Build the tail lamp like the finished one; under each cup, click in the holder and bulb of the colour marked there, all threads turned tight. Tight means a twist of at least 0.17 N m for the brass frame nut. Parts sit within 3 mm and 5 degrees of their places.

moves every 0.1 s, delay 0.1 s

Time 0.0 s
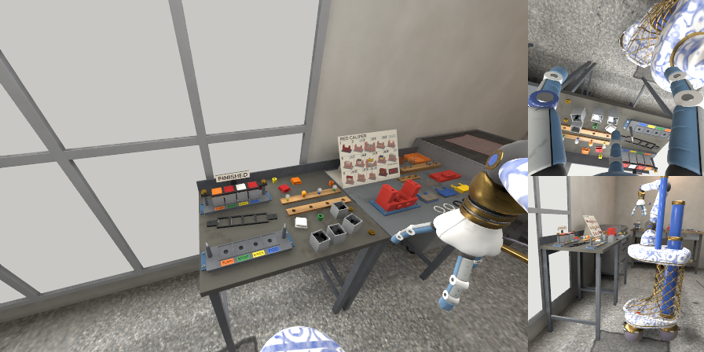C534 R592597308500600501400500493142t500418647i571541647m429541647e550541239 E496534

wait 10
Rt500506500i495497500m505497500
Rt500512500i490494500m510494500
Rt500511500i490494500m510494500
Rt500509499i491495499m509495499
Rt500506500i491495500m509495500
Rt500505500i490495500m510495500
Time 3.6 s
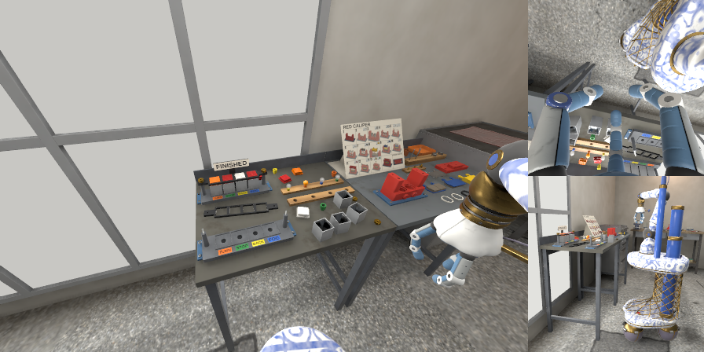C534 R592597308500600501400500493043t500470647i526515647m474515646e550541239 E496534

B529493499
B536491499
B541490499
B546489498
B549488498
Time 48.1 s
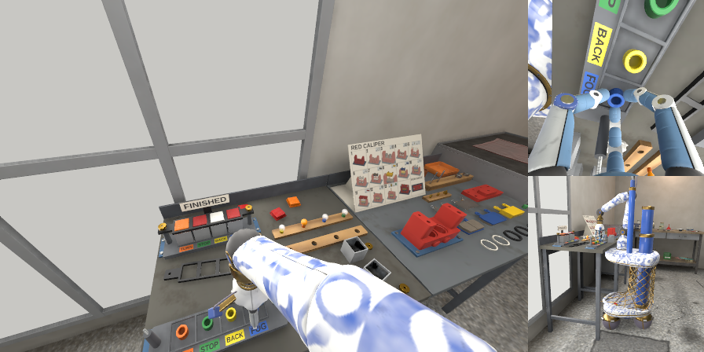C534 R492640304502600502487499599023t500481644i516512645m482509646e532538245 E496534

R502483513i508503501m492506501
R505485525i507502502
R508486537t500497501i504501501
R511488546499501501500t500498501
R515490551
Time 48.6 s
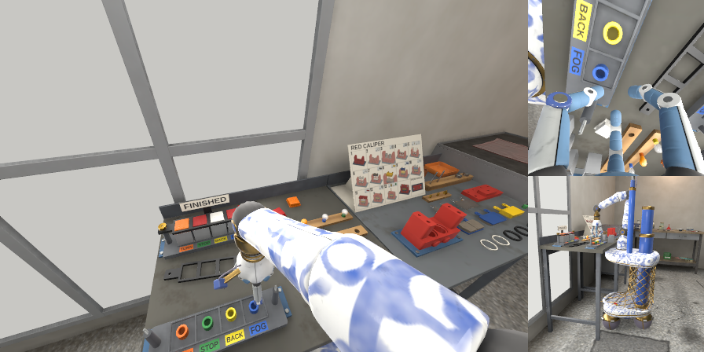C534 R494631317502600501487499599041t500471646i525515646m474514646e532538249 E496534

R519493551500501500500i501500500
R521494551
R524496550501501500500
R527497548501501500500
R530498546501501500500
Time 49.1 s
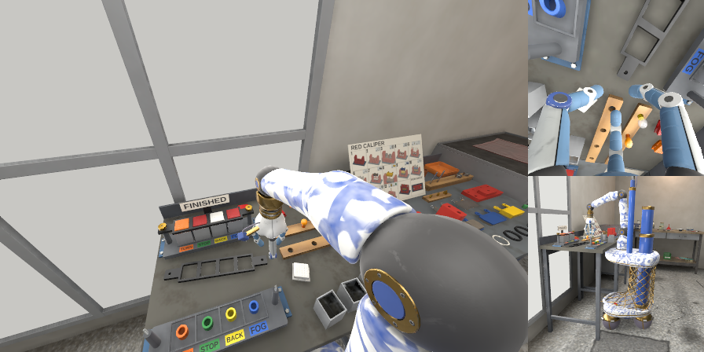C534 R505628343500600500489500599043t500470646i526515646m474514646e532537270 E496534

R532499545501501500500
R535501543501501500500
R537503541
R538505538501501500500
R538506534
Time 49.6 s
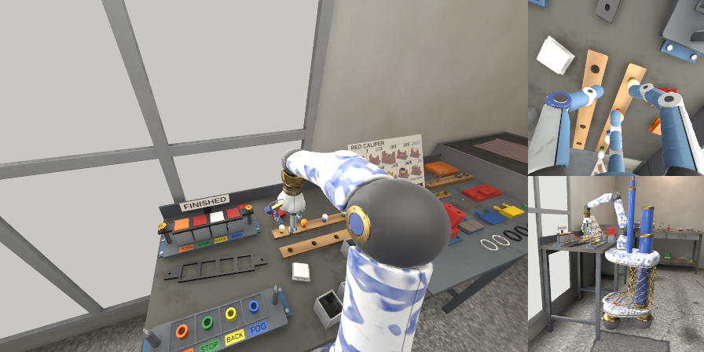C534 R523628366500600500491500600043t500470646i526515646m474514646e536541288 E496534

R535508528500501500500
R530510522
R521512515
R513512509
R506508504
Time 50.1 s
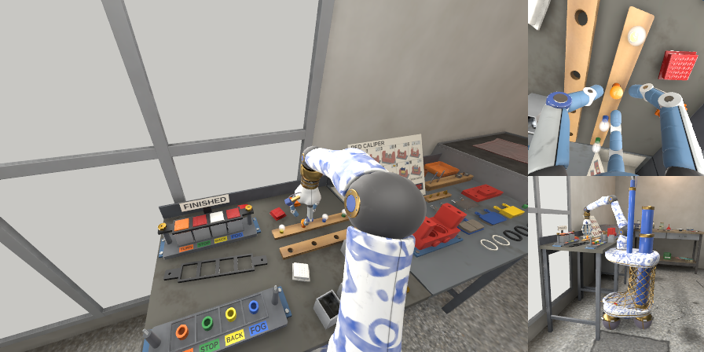C534 R538633378499600499492501600043t500470646i526515646m474514646e542547300 E496534

hold
hold
hold
hold
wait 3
R500507499t500505500i496498500m504498500
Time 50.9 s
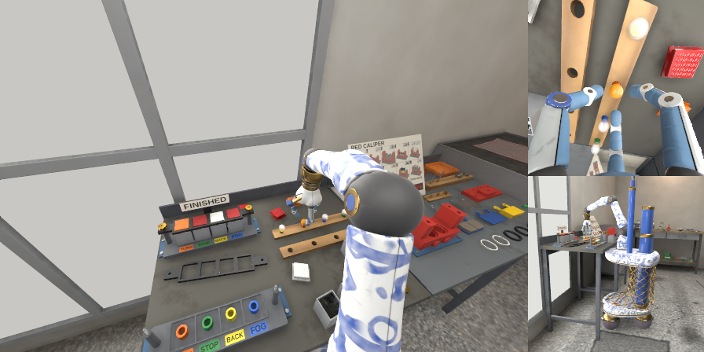C534 R539635378499600500492500600043t500470646i526515646m474514646e542547301 E496534

R499513499
R499514499t500505500i496498500m504498500
R500510500t500505500i496497500m504498500
R500506500t500505500i496497500m504498500
Rt500505500i496497500m504498500
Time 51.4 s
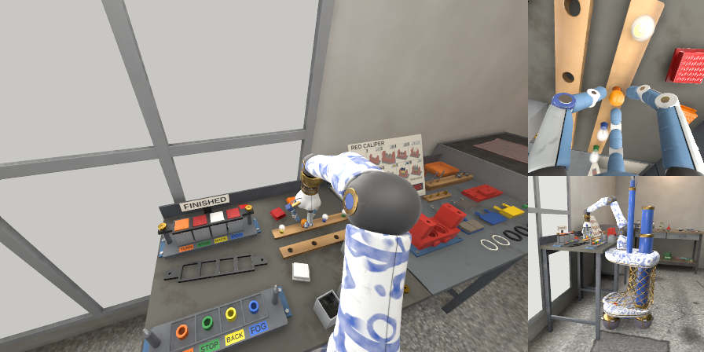C534 R538640378499600500492500600032t500477646i521513646m478512646e542548302 E496534

Rt500505500i496498500m504498500
Rt500505500i496498500m504498500
Rt500505500i496498500m504498500
R500499500t500501499i499499499m501499499
R500493500t500507496i490494495m510494495
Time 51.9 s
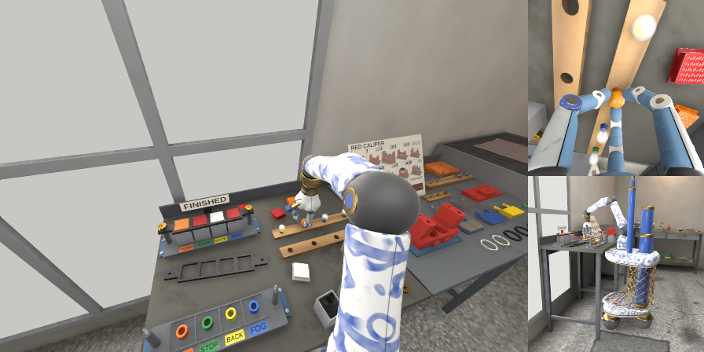C534 R538640378499600500492500600021t500483647i517510647m483510647e542548302 E496534

R500486499t500514492i481489489m519489489
R496482495t500519490i476486485m523486485
R489483489i477487485
R479484480m522488486
R471485472t500517491
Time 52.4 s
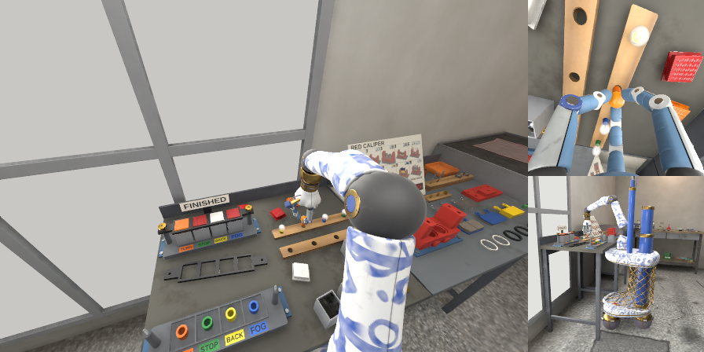C534 R536634376499600500492500600018t500485646i515509646m484509646e541546299 E496534

R465486466
R462488462499499501500
R460490461
R460491461
R459492461
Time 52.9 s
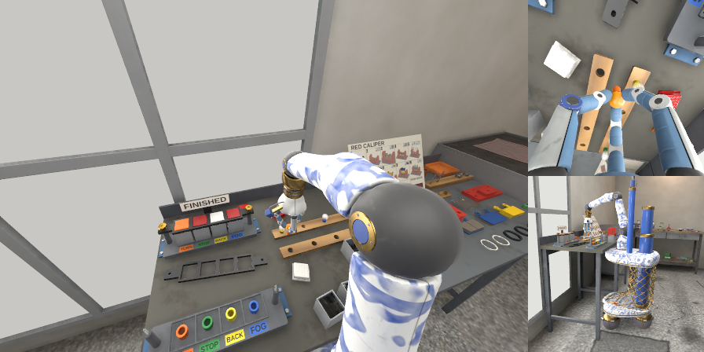C534 R518627358499600500491500600018t500485646i515509646m485509646e535540283 E496534

R459493460500499500500
R459494460
R460495461499499501500
R459495461
R459496461499499501500
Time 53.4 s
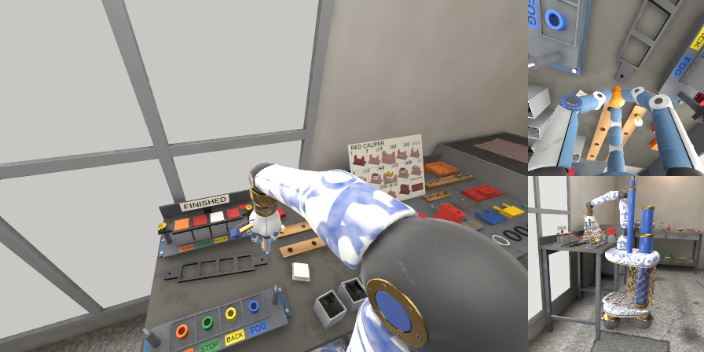C534 R498624338500600500490500599018t500485646i515509646m485509646e532537267 E496534

R459497460
R459497461
R459498461499499500500
R459499461
R459500461500499501500
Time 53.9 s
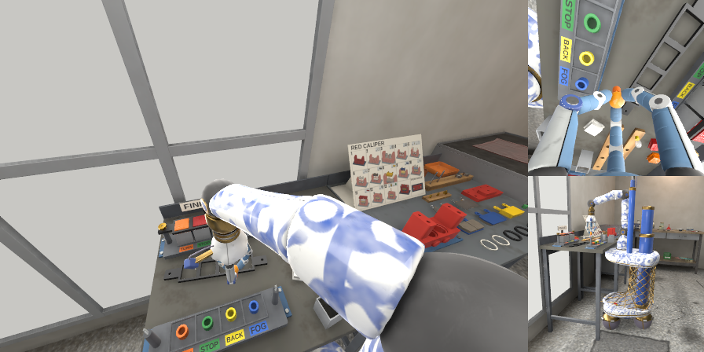C534 R476623317500600500489500599018t500485646i515509646m485509646e530537260 E496534

R459501461
R460503463
R463505466499499501500
R469507472
R476510478
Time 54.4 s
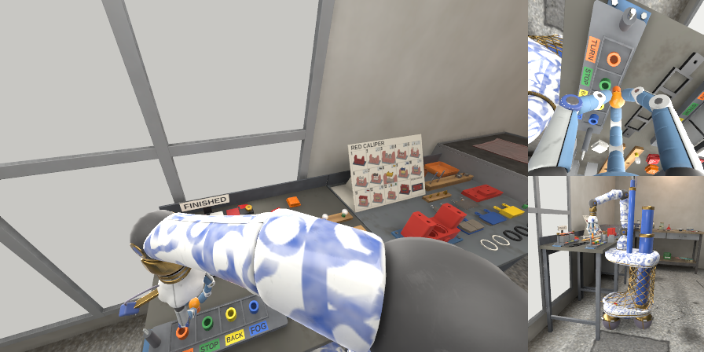C534 R456624297500600500487500599018t500485646i515509646m485509646e527537264 E496534

R486512487
R494512494
R498508498
hold
R500500500
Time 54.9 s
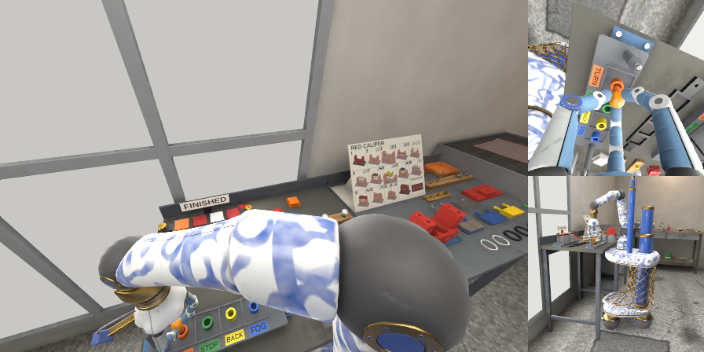C534 R449629290499600499487501599018t500485646i515509646m485509646e523538271 E496534

hold
hold
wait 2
R501500501
hold
hold
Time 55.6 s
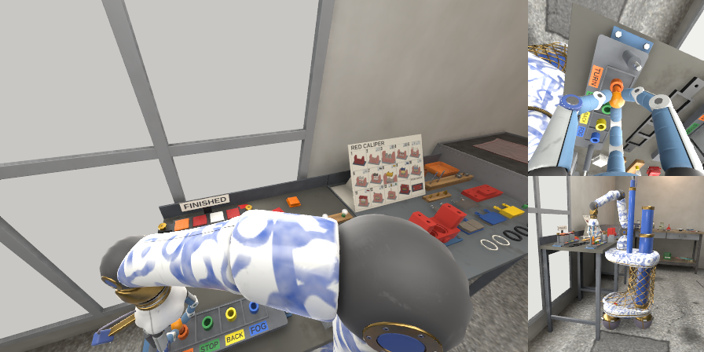C534 R449629290499600499487501599018t500485646i515509646m485509646e524538270 E496534

hold
R500503500t500525485i468482475m531482476
R500505500t500528481i464479468m535480469
R501507500500499501500t500529481m536480469
R501507500i464479468
R500507500
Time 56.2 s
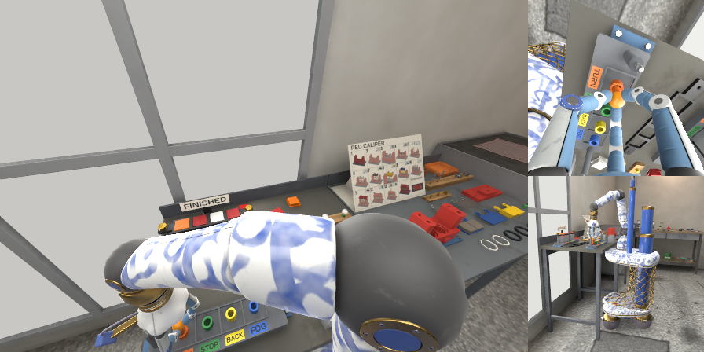C534 R449632290498600499486500599017t500485645i515509646m485509645e523538271 E496534

R500508500
R500510500
R500511500e497502510
R500512500
R500514501
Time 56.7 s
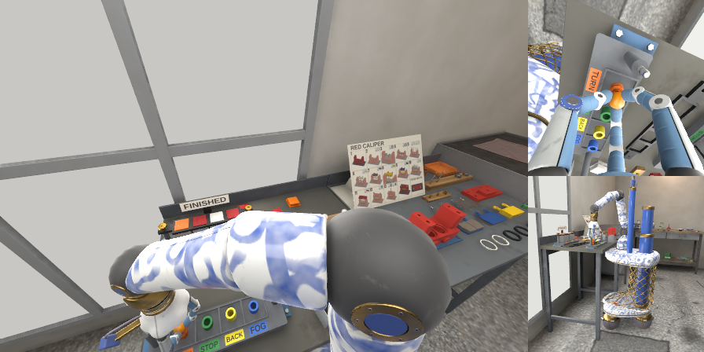C534 R449635290498600499486500599016t500485645i515509645m485509645e522539274 E496534

hold
R500513501
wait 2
R500509501
R500504501
R500501501
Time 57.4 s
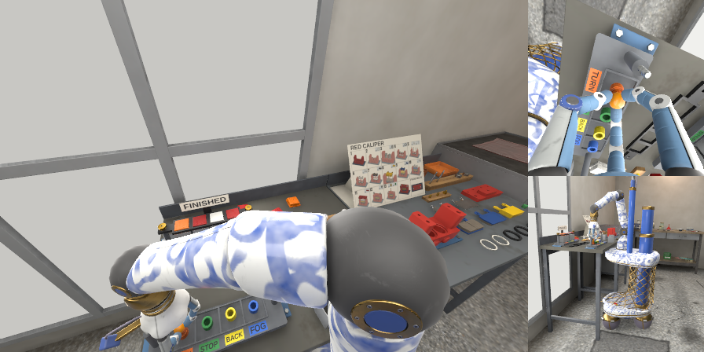C534 R449635290498600499486500599016t500486645i515509645m485509645e522539273 E496534

R500498501
R500498501
R500498500
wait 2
Rt500516492i479488488m520488488
Rt500499500i499500500m501500500
Ri501500500m499500500
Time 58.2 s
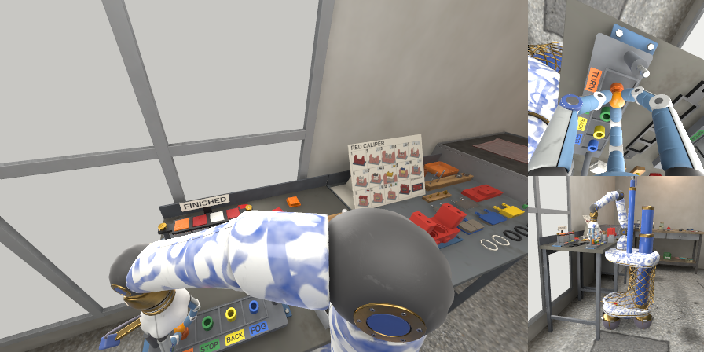C534 R449634290498600499486501599017t500485646i516509646m485509645e523539273 E496534

R500498500t500499499i501501499m499501499
R500492500t500499499i501501499m499501499
R501485501t500498499i501501499m499501499
R506484505t500490501i507504501m493504501
R514486510500499499500t500489501i508505501m492504501
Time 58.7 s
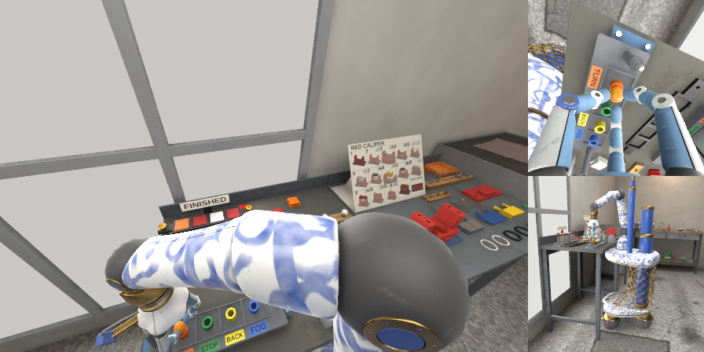C534 R450629291498600499486500599026t500480645i519511646m481511645e525538269 E496534

R525488518500498499500t500491501m493504501
R534490525500497500500
R541492531500496500500
R545494533500496499500
R547496534500495499500
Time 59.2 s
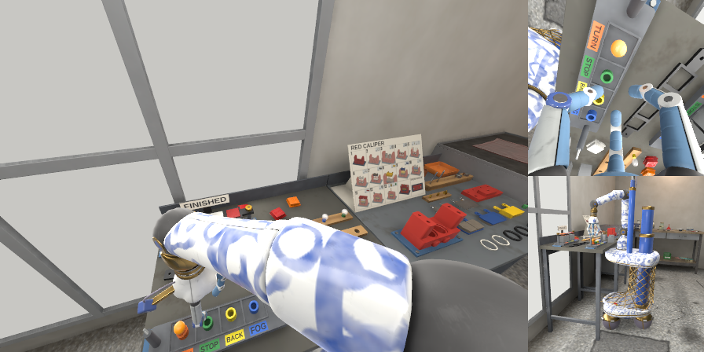C534 R468624304498600499480500598042t500471646i525515646m474515646e530537257 E496534

R547497534500495499500
R547498535500495499500
R546499535501496499500
R547499535501496499500
R547500535500496498500
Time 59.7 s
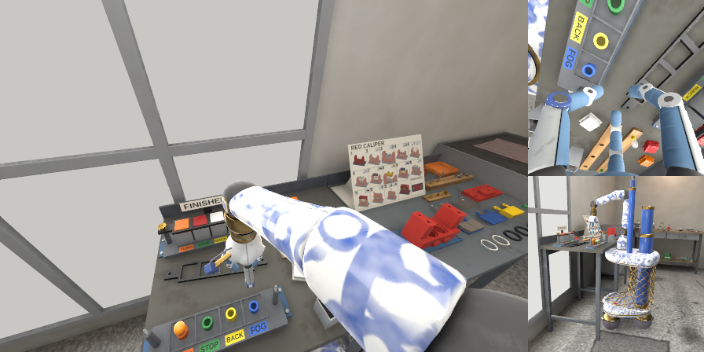C534 R489623320498600500473500596043t500471646i525515646m474515646e532537254 E496534

R547501535500495498500
R547501535501495499500
R547501535501495499500
R546501536500496499500
R546502536500496499500
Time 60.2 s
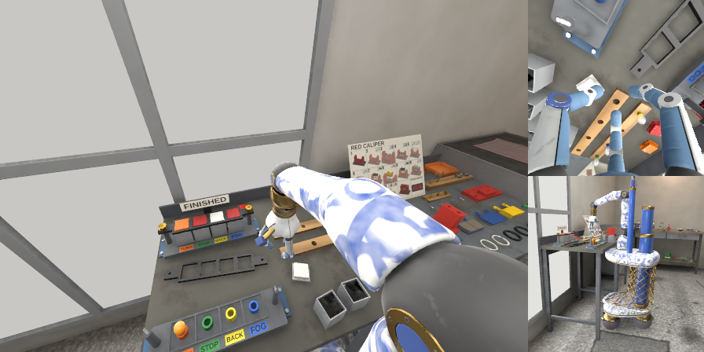C534 R516623341498600499464500593043t500471646i525515646m474515646e533537265 E496534

R547503536501495499500
R547503535501495498500
R546503536501496498500
R546504536501496499500
R547505536500495499500
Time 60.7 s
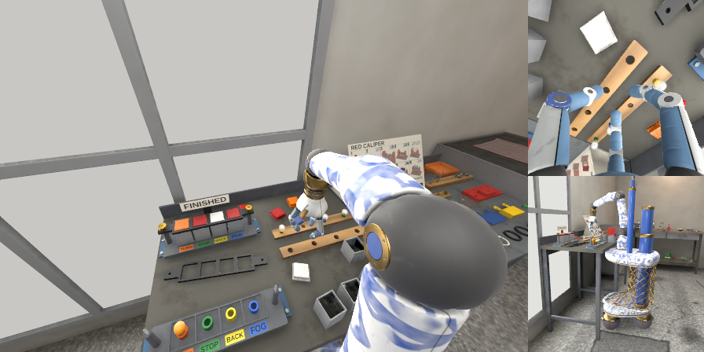C534 R537624357499600500458500591043t500471646i525515646m474515646e537538277 E496534

R547505536500495499500
R546505536501496499500
R546506536501496499500
R546507535501495499500
R545509536501495499500
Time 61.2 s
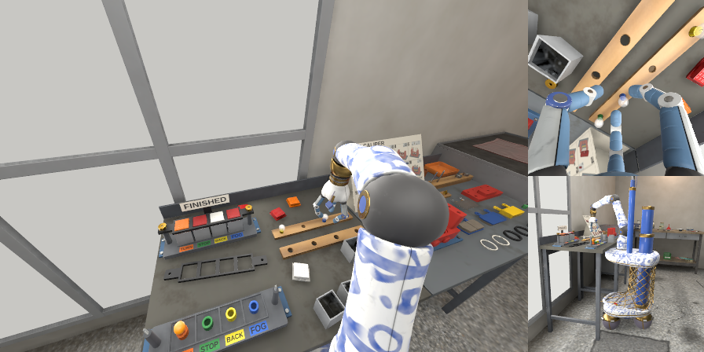C534 R561627375499600500450500587043t500471646i525515646m474515646e545545296 E496534

R543510534500496499500
R538511531500496499500
R533512526501497499500
R523512519501498499500
R515512513
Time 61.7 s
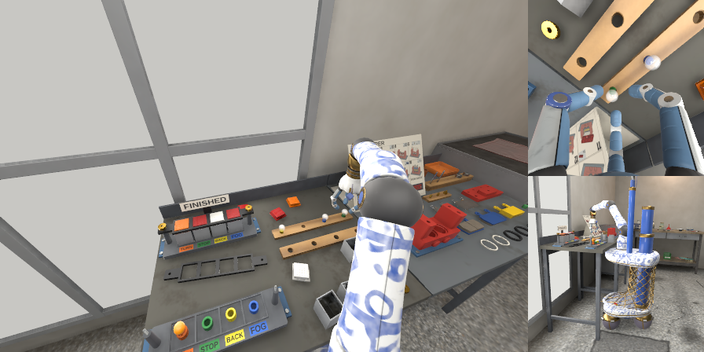C534 R581631390499600500444500583043t500471646i525515646m474515646e555558313 E496534

R507508507501499499500
hold
hold
R499500500500500500500
R500501500t500502500i498499500m502499500
R500508500t500504500i496498500m503498500
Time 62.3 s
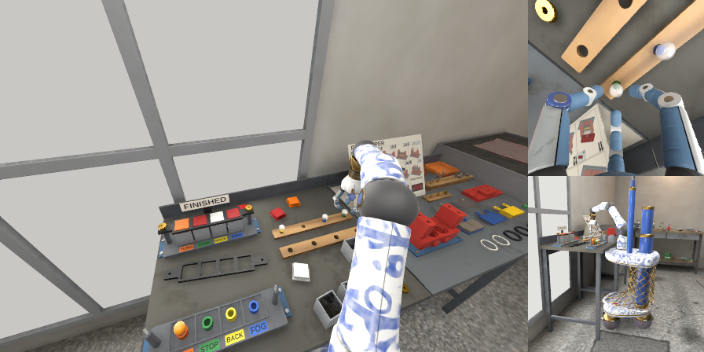C534 R584634393500600500443499582043t500471646i525515646m474515646e558562316 E496534

R499514499m503498500
R499515499t500504500i496497500m503498500
R500510500t500504500i496497500m503498500
R500506500t500504500i496497500m503498500
R500503500t500504500i496498500m504498500
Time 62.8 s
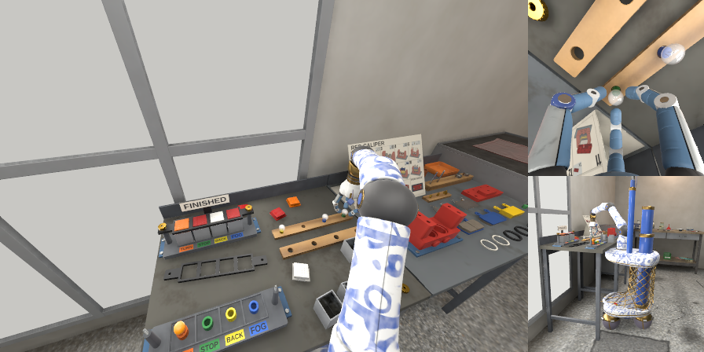C534 R584640393500600500443500582032t500476646i521512647m478512646e558562317 E496534

Rt500504500i496498500
Rt500504500i496498500m504498500
Rt500504500i496498500m504498500
R500498500t500504500i496497500
R500491500t500503498i495497497m504498498
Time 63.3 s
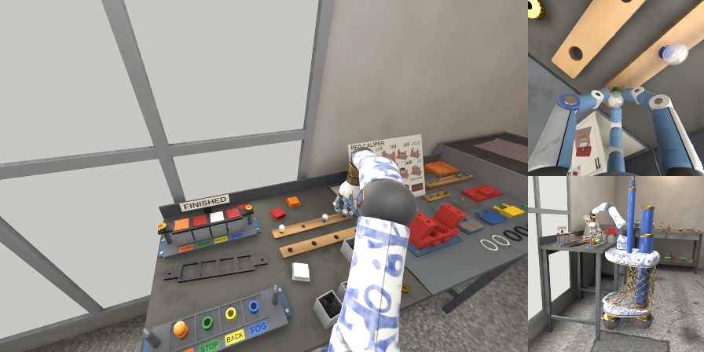C534 R584640393500600500443500582021t500482647i516509647m483510647e558562317 E496534

R499484499t500510495i486492492m513492493
R494480495499501500500t500516491i478487485m522487486
R487480489t500518490i477487484m523487485
R475482480500501500500t500517491i478488485
R466483472500501500500m522488486
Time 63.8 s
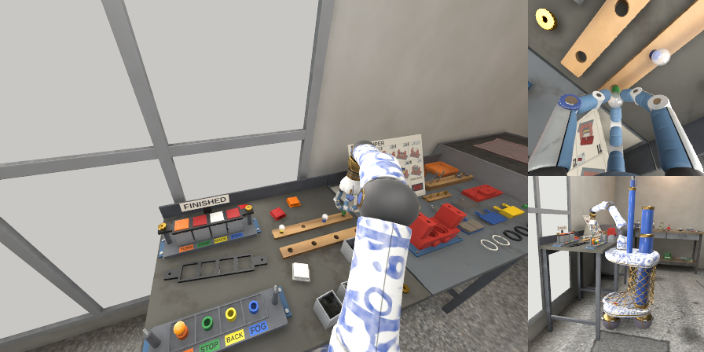C534 R580632390500600500444500583017t500484645i514508646m484509646e554556311 E496534

R459484466500502500500
R457487465
R455490463499502501500
R454492463499502501500
R454493464499502501500
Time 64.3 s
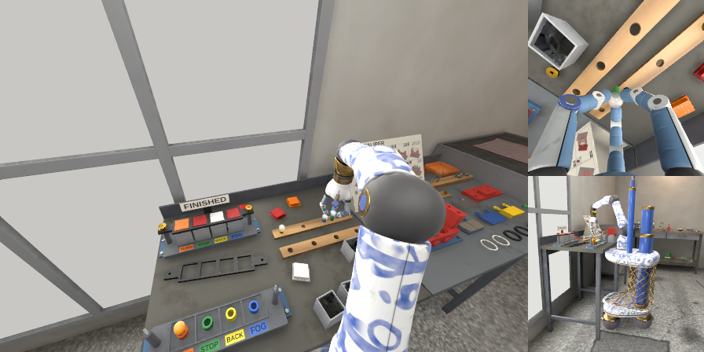C534 R561626374500600500446500584017t500484645i514508646m484509646e545545296 E496534

R454493463499502501500
R454494463
R454495463499502501500
R454496463
R453496463499502500500
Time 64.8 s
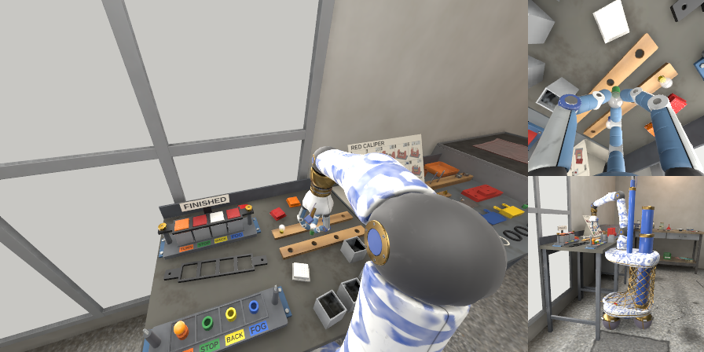C534 R537623355500600500449500586017t500484645i514508646m484509646e537538276 E496534

R454497464499502500500
R454498464499502501500
R453498463499502501500
R453498463500502501500
R453499463500502501500
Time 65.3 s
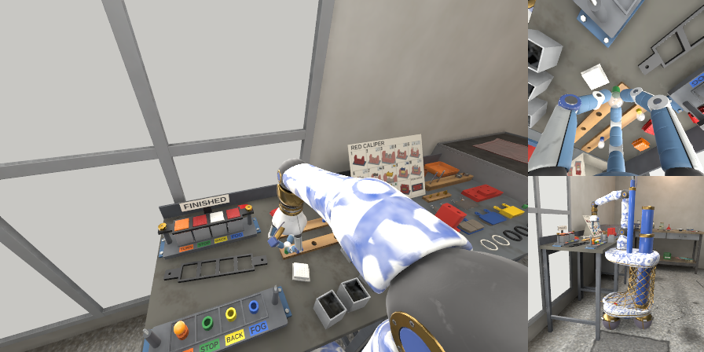C534 R514621335500600500452500588017t500484645i514508646m484509646e533537259 E496534

R454500463499502501500
R454501463e496502485
R453501464499501501500
R453502464499502501500
R453503464499502501500
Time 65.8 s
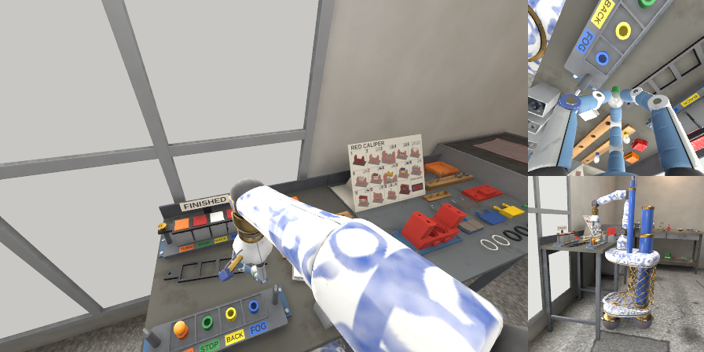C534 R490622316501600500455500589017t500484645i514508646m484509646e532538249 E496534

R454505464499502501500
R457506467i478489486m521487486
R464508472499501502500
R472509479500501502500
R483512487
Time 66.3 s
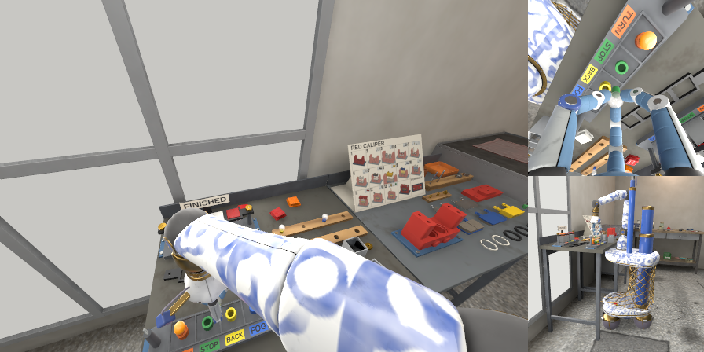C534 R468624298501600500457500590017t500484645i514508646m484509646e530537252 E496534

R491512493
R496508497
hold
R500500500
hold
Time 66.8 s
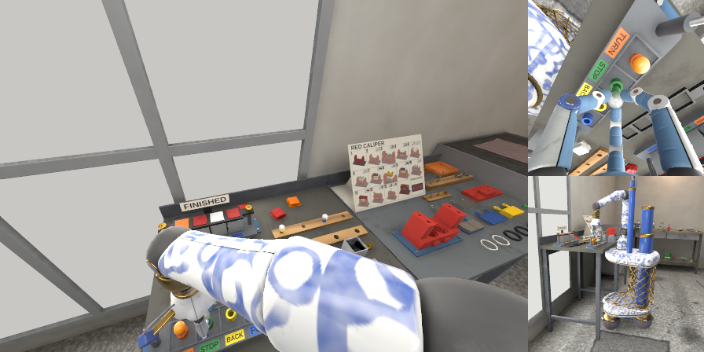C534 R463629295500600500458500591017t500484645i514508646m484509646e529537256 E496534

R500500501t500520489i474486482m526485482
R499503501499500500500t500528482i466481471m534480471
R499506501t500529481i465480469m535479469
R500507501m536479469
R500507501
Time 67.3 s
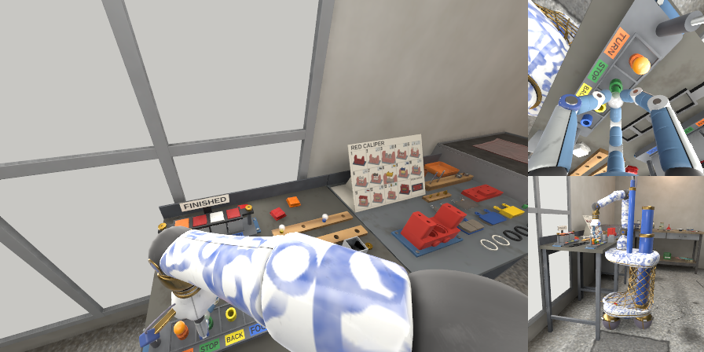C534 R463630295499600499458501591016t500484645i513508645m484509645e529537257 E496534

R500507500
R500508500
R500510500
R500511500
R500512500
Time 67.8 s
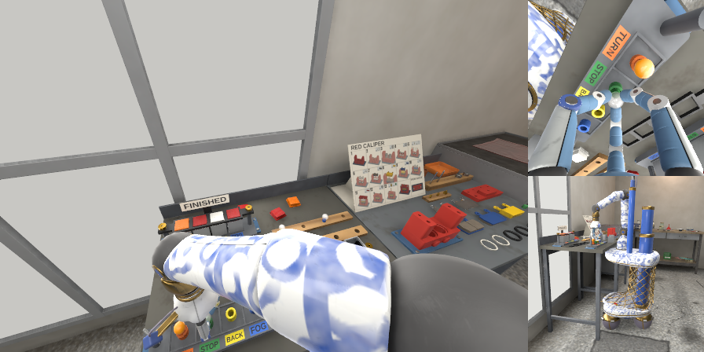C534 R463634295499600499458501591016t500484645i513508645m484509645e528537260 E496534

R500513501
R500514501i465480469m535480471
hold
hold
R501508501
R501504501
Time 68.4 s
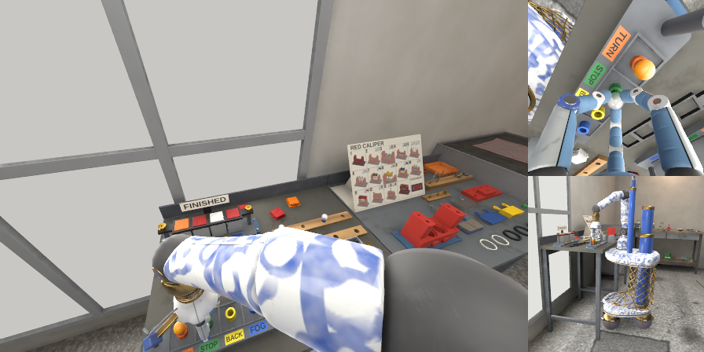C534 R463635295499600499458500591016t500484644i513507645m484509644e528537261 E496534

R500501501
R500498501
R500497501
hold
hold
